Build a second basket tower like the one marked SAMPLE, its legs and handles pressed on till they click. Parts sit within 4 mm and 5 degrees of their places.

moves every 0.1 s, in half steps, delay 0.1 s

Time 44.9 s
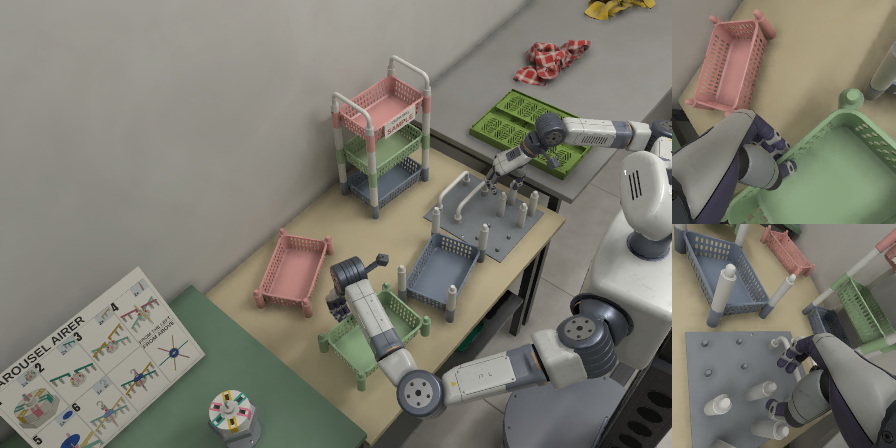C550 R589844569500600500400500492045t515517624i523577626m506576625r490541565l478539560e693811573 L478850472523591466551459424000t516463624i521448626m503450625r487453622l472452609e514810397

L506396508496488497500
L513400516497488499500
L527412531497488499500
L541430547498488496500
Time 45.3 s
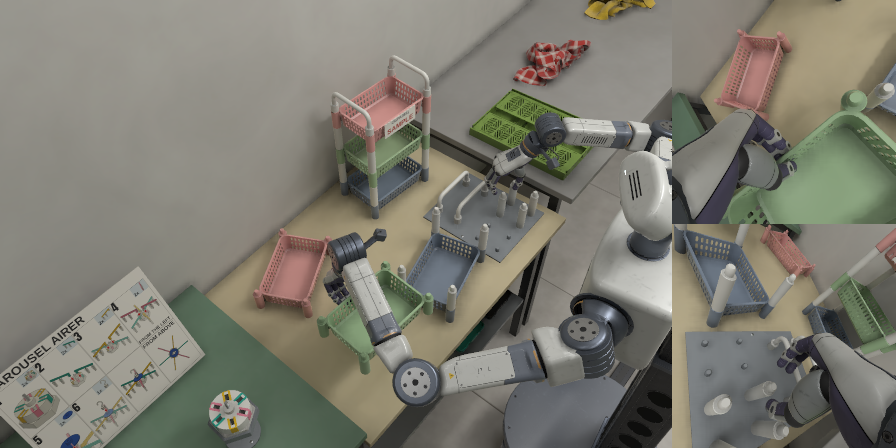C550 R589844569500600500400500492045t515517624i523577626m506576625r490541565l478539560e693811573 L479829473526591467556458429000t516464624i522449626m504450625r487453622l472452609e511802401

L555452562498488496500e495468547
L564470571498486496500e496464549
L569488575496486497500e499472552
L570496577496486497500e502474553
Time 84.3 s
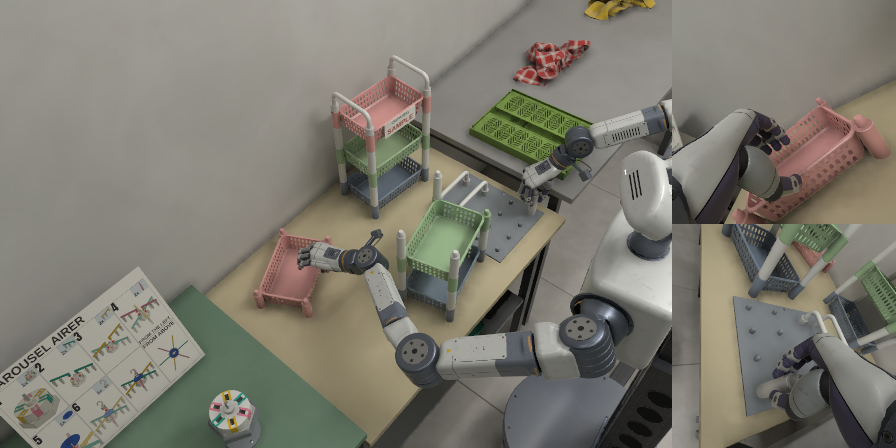C550 R611857569500600500401500483015t515529624i524557625m507561625r490540563l479539557e710779567 L449854517456587521579549463043t515482625i521425625m504425625r487424621l473422609e515814418

R468422471
R455416460r500500497l500500498
R448420454
R445422452
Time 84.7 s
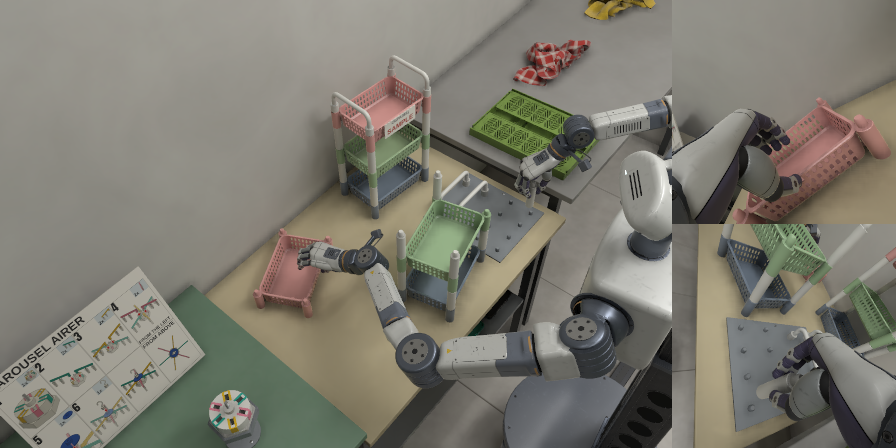C550 R606843564500600500401500483015t515529624i524557626m507561626r490540560l479540554e710779568 L449854516456587521579549463043t515482625i521425625m504425625r487424621l473422609e515814418

R445422452r500501498l500501499
R447422453e424554540
R447422453e409550541
R446422451m499494498r499501499l500501499e393540540
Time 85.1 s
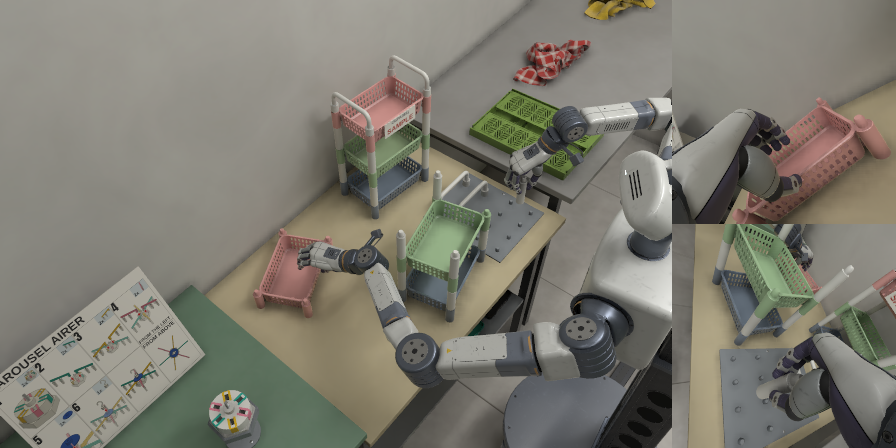C550 R595827554500600500401500483015t515529624i524557626m507561626r491541557l479541552e698790575 L449854517456587521579549463043t515482625i521425625m504425625r487424621l473422609e515814418

R445424452
R444424450
R444428450i499495498r500502499
R437438445
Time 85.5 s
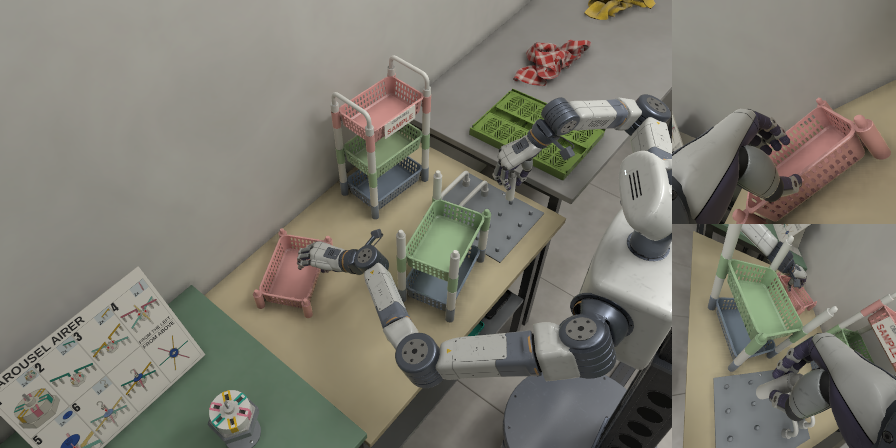C550 R584811544500600500401500483015t515529624i524557626m506561626r490541557l478541551e675796582 L449854517456587521579549463043t515482625i521425625m504425625r487424621l473422609e515814418

R435450441
R439470445
R452486457
R474496475
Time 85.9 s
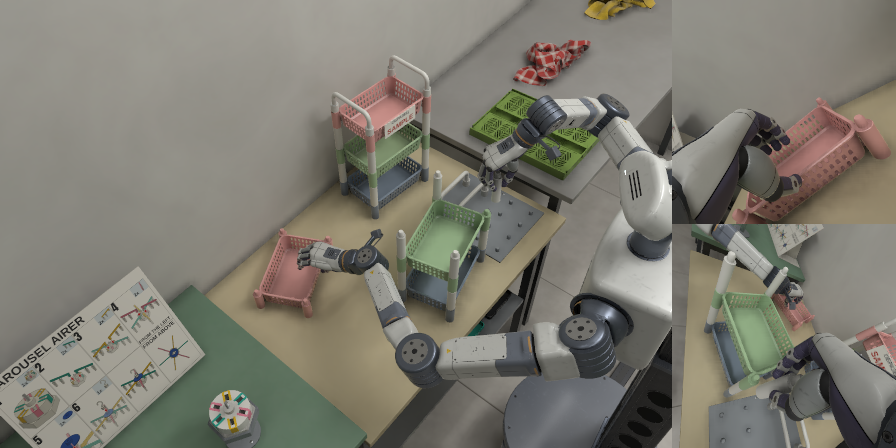C550 R571801533500600500401500483015t515529624i524557625m506561626r490543556l478542551e650794583 L449854517456587521579548463043t515482625i521425625m504425625r487424621l473422609e515814418

hold
R500500500
hold
hold
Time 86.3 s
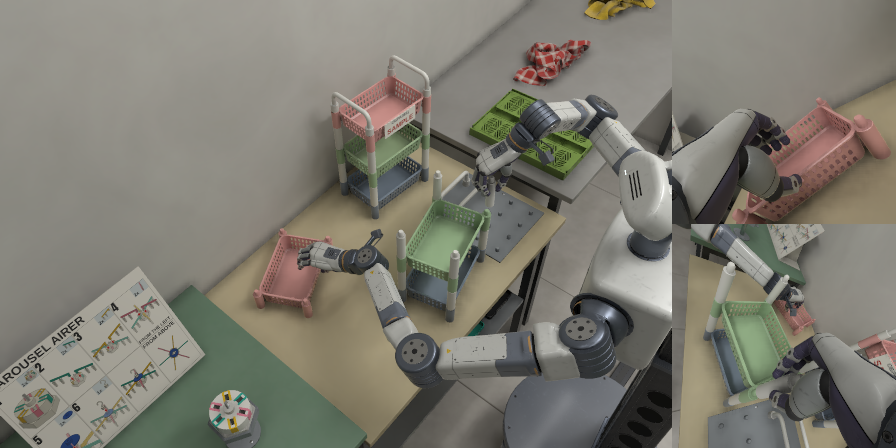C550 R568800530500600500401500483015t515529624i524557625m506561626r490543556l478542551e644794583 L449854517456587521579549463043t515482625i521425625m504425625r487424621l473422609e515814418

R496514500
R494526501
R496530500
R498524501
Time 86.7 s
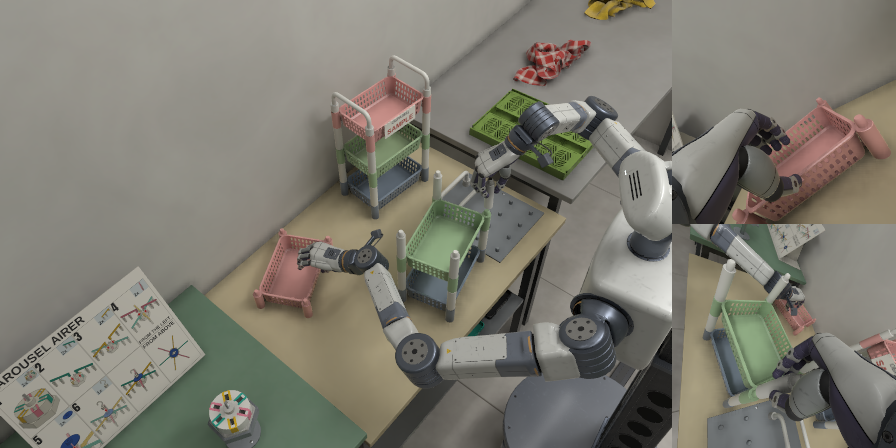C550 R567803530500600500401500483015t515529624i524557625m506561626r490543556l478542551e644795583 L449854517456587521579549463043t515482625i521425625m504425625r487424621l473422609e515814418

R500520500
R500518500t500510498m500493497
R500518500
R500514500
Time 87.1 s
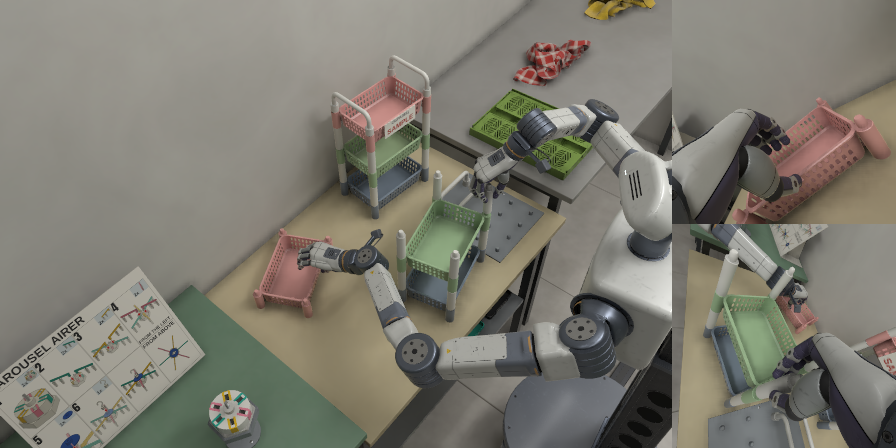C550 R567807530500600500401500483015t515529624i524557625m506560626r490543556l478542551e646798583 L449854517456587521579549463043t515482625i521425625m504425625r487424621l473422609e515814418

R502508499
hold
hold
hold
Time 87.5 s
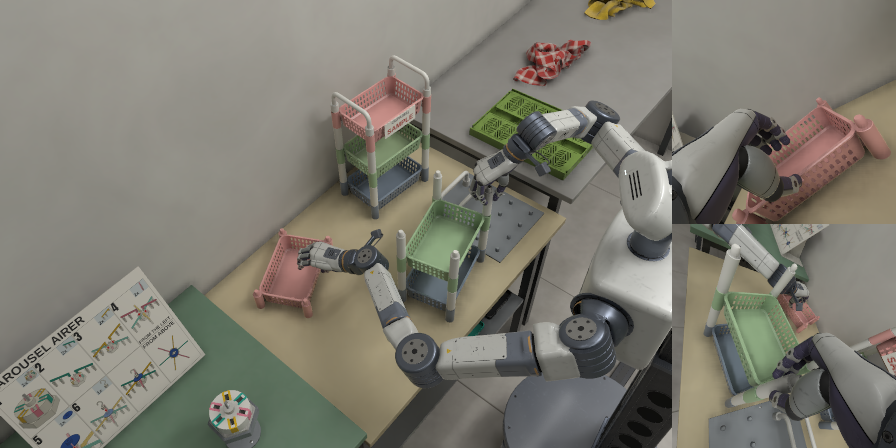C550 R567809530500600500401500483015t515528624i524557625m506560626r490543556l478542551e647799583 L449854517456587521579549463043t515482625i521425625m504425625r487424621l473422609e515814418

R501510502t500516495i499494498m500491496
R503520501t501523493i498491497m500488495
R502526499t501523492m500488494
R502530499t502526491i498490496m499486494
R499534503t503529489i497487495m499486494
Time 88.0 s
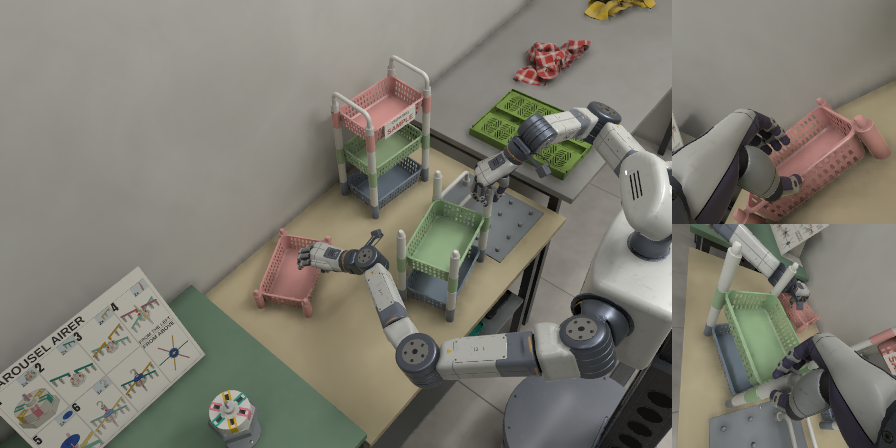C550 R567810529499600500401499483013t515529624i523556625m506560625r490543556l478542551e648800582 L449854516456587521579549463043t515482625i521425625m504425625r487424621l473422609e515814418

R500538504t504531487i497485494m499484493
Rt503531487
hold
hold
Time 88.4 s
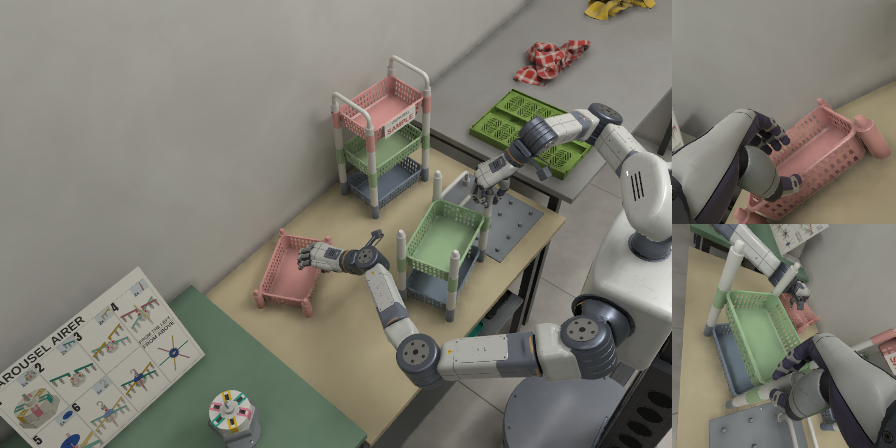C550 R568812529498600500401498483012t516530624i523554625m506560624r490543556l478542551e648801582 L450854516456587521579549463043t515482625i521425625m504425625r487424621l473422609e515814418

hold
R500516504t502524492i498490496m500488496 L497514504t500494500i500505500m500505500r500505500l500504500
R500502504t500508498i499497499m500496499 L497526504
R498498505t500499500i500501500m500501500 L497540504t500494500i500505500m500505500r500505500l500504500
R500492504t500497500i500503500m500503500 L499542503t500495500i500505500m500505500r500505500l500504500
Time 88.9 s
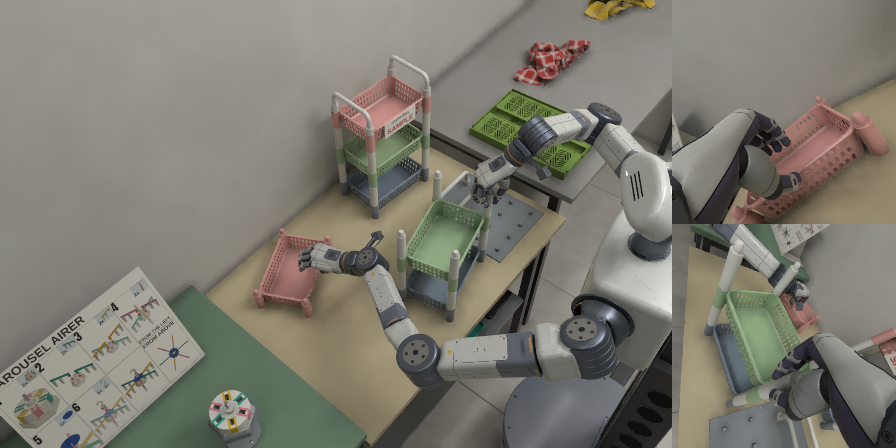C550 R567811529499600500401499483013t516530624i523555625m506560625r490543556l478542551e648800582 L449856516456587521579548463035t515478625i521428625m504429625r487428621l473425609e516816418

R501466502t500496500i500505500m500505500 L500544500t500495500i500505500m500505500r500505500l500504500
R499434503t499489500i501518500m500512500r500498504l500500503 L499542498t500495500i500505500m500505500r500505500l500504500
R499414516500504500500t499493500i500519499m500511500r500499503l500499503 L500534500t500495500i500505500m500505500r500505500l500505500
R501418538500508500500i500512500m500507500r500498507l501498506e496452504 L500526500t500495500i500505500m500505500r500505500l500505500e504504507
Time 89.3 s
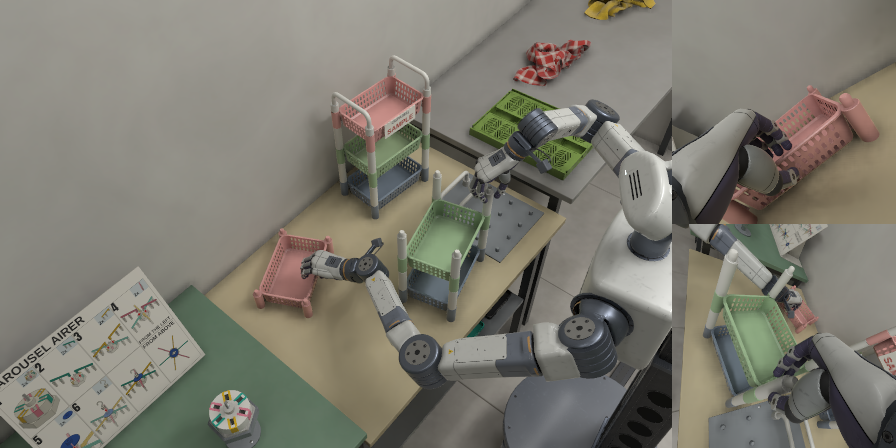C550 R567805530500600500401500483026t516524624i524563625m506567625r490542557l478541552e645797583 L449865517456587521579549463023t515472625i521434625m504435625r487434621l473430609e518820420

R502464566500518500500i500502500e528476506 Lt500495500i500505500m500505500r500505500l500505500
R501520587500528500500r500500504l500500503e552504505 L500502500t500494500i500506500m500505500r500505500l500506500
R502566589500538500500r500500502l500500502 Lt500494500i500506500m500505500r500505500l500506500
R499582579500540500500r500500502 Lt500494500i500506500m500505500r500505500l500506500
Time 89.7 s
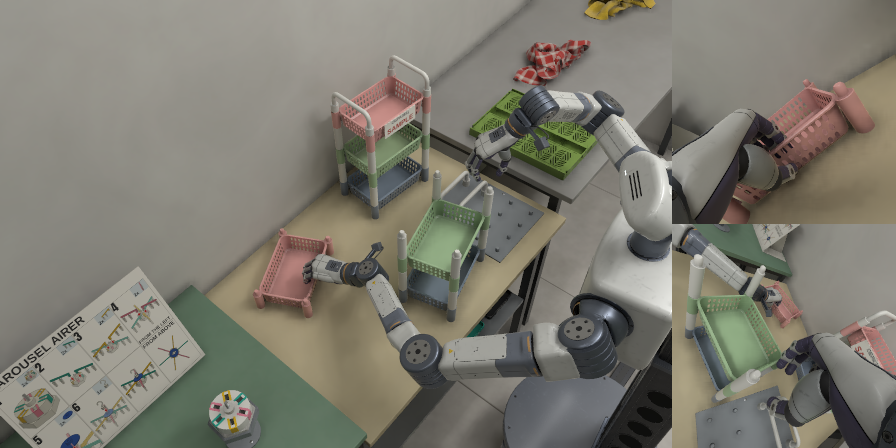C550 R568797541500600500400500495039t515520624i524574625m506574625r490541564l479540557e649792584 L449868516456587521579549463010t515466625i521441626m504441625r487440622l472436609e518820421

R499590565500540500500 Lt500494500i500506500m500505500r500505500l500506500
R499590561502540499500l500500501 Lt500499499i500501499m500505500r500505500l500506500
R500588558502542499500 Lt500495499i499504499m500500499r500506500l500507500
R501588560500542500500 Lt500490497i499506498m500500499
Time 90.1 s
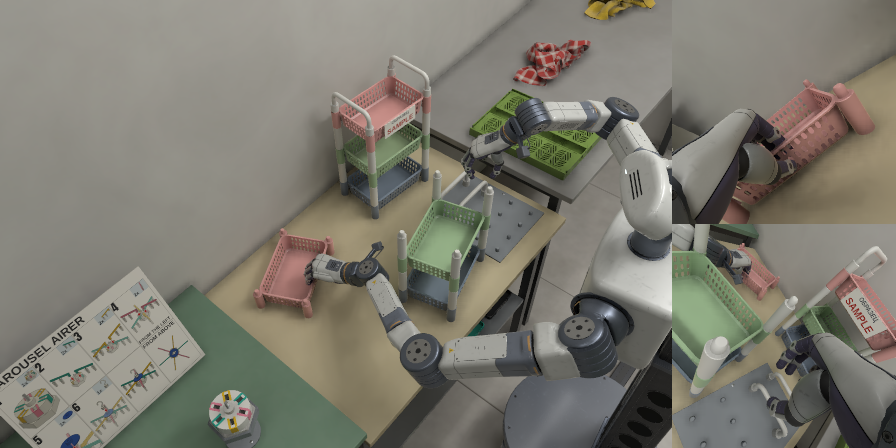C550 R567814556500600500403500523039t515520624i524573625m506574625r490541565l478539559e660799583 L449868517456587521579548463002t515462626i522444626m504447625r487447622l472444610e518820421

R501588560501540502500 Lt501486496i499507498m500501499
R501588560501540502500 Lt501485495i500508497r501503499l501502499
R500594563502540499500 Lt501486495
R499596561500536500500
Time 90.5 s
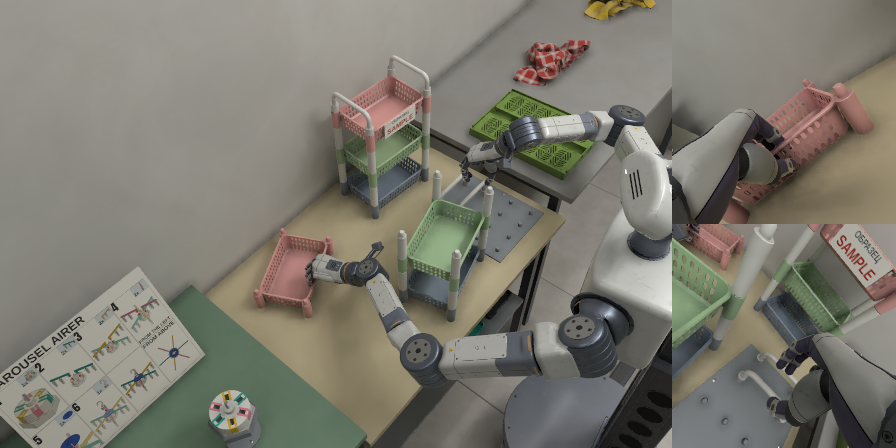C550 R568832568500600500413500549039t515520624i524573625m506574625r490541566l478540559e666804582 L449868517456588521579548463000t516461625i521445626m504447625r487450622l472448610e518820421

R499586547500528500500e508522494 Lm500501499
R500572531500520500500 L500500500
R499540516503510501500
hold
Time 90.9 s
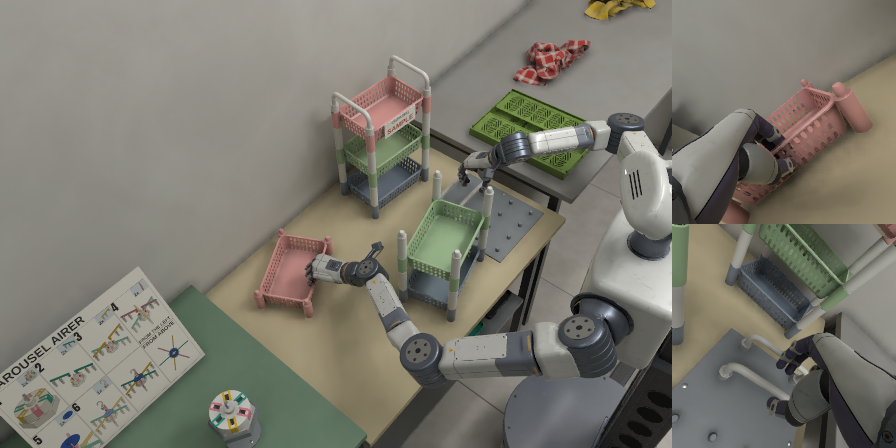C550 R568849578500600499425501566039t515520624i524573625m506574625r490541566l478540559e667809581 L449868517456588521579548463000t516460625i522445626m504447624r488450622l472449609e518820421

R500500500
R500498500500500500500
R500500500
R500500500 L500492500
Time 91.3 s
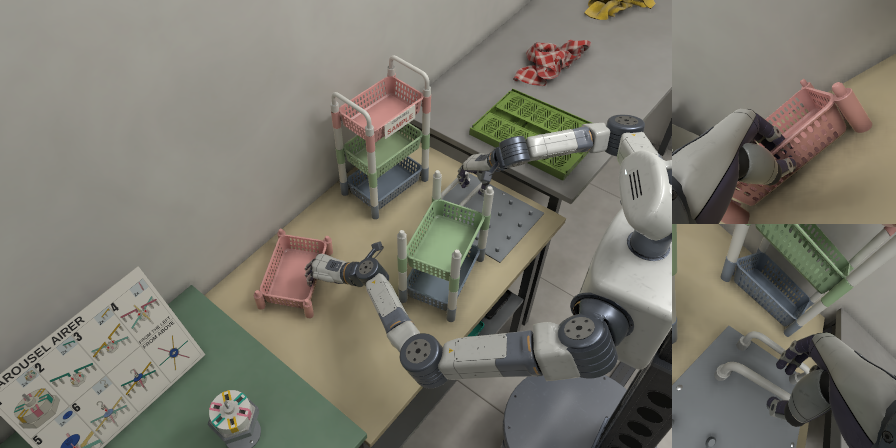C550 R567851579500600500426500568039t515520624i524573625m506574625r490541566l478540559e667810580 L449868517456588521579548463000t516460625i522445626m504447624r488450622l472449609e518820421

L500476500
L500454500
L500436500
L500418500501502502500
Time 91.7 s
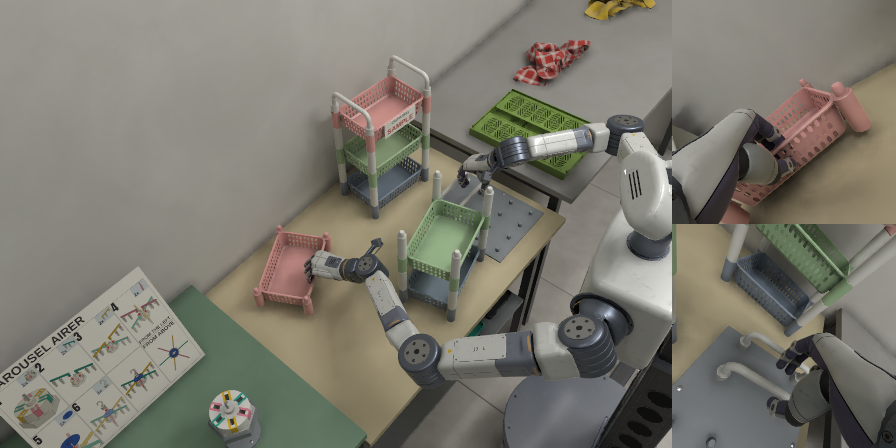C550 R567851579500600500426500568039t515520624i524573625m506574625r490541566l478540559e667810580 L449862517456588521579548463000t516460625i522445626m504447624r488450622l472449609e517818420

L500402500501504502500e480454483
L500394500501504502500t500487495i499508497l499500500e480448483
L500388500501504502500e481444485
L504390498501504502500
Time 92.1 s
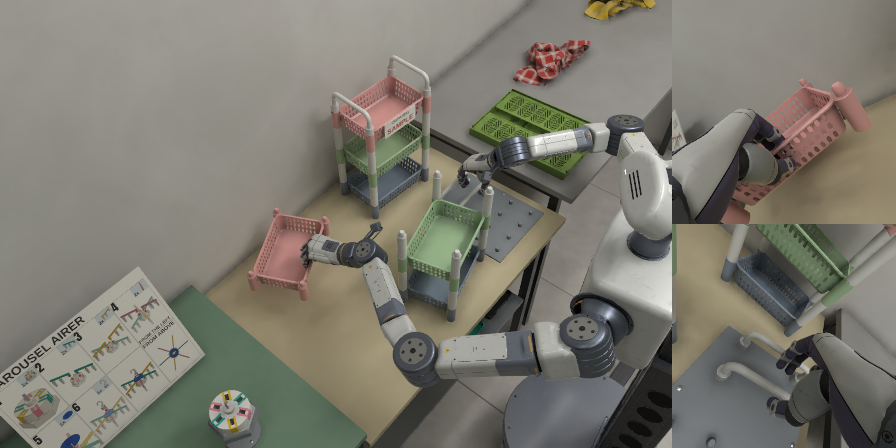C550 R567851579500600500426500567039t515520624i524573625m506574625r490541566l478540559e667810580 L449843517456587522578549461000t516460625i521445626m504447624r488450622l472449609e514810417

L510392497501504502500
L523396497501506502500l501501500
L540402496499506503500
L559412493499506503500e493462477
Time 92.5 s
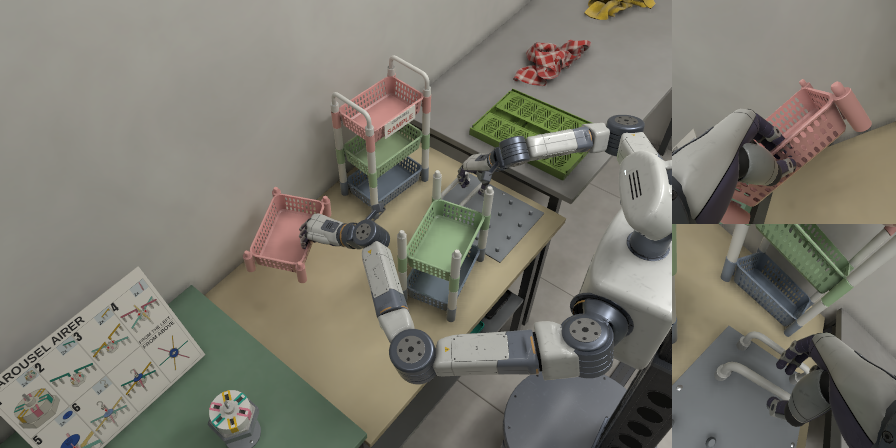C550 R567851579500600500426500567039t515520624i524573625m506574625r490541566l478540559e667810580 L452822516456587524576550459000t516460625i521445626m504447624r488450622l472449609e511801414

L574424492e495468480
L583434492501504502500e496470482
L588438492501506502500
L591440490501506502500
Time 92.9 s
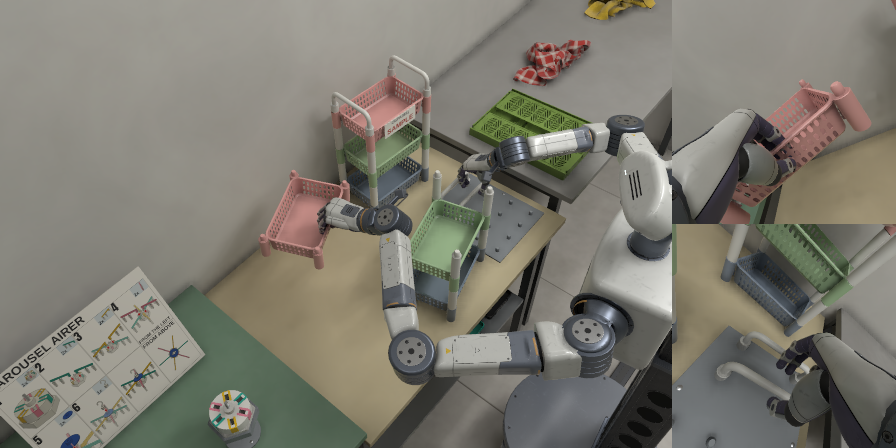C550 R567851579500600500426500567039t515520624i524573625m506574625r490541566l478540559e667810580 L467806515456586526574551457000t516460625i521445626m504447624r488451622l472450609e510794410

L591440490500506500500
L591442490500506500500
L592440492501506502500
L594446491501504502500e498466510
